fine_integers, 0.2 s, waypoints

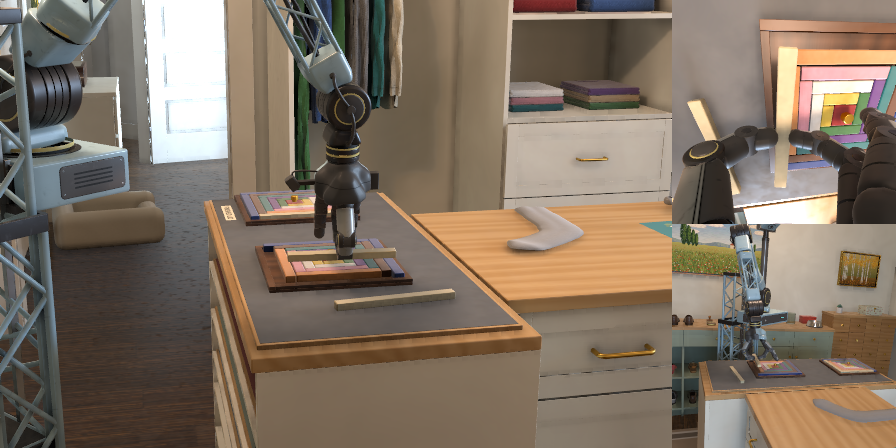R 390 -443 74, 8 7 -99, 70 71 10, 12, tips 0 -19 158, 30 105 171, 0 16 160, -30 106 171. Base. Camera -917 -1480 575, 75 60 -26, 63 -78 0
38965,-44337,7381,11696,28658,1459,1207,0,-1944,15805,3034,10482,17078,0,1593,16001,-3034,10577,17072,0,0,0

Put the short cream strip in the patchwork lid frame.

37880,-44353,7389,10926,29055,1558,0,0,-1734,15677,3034,10492,17069,0,1222,15825,-3034,10632,17016,-7,-1,-5
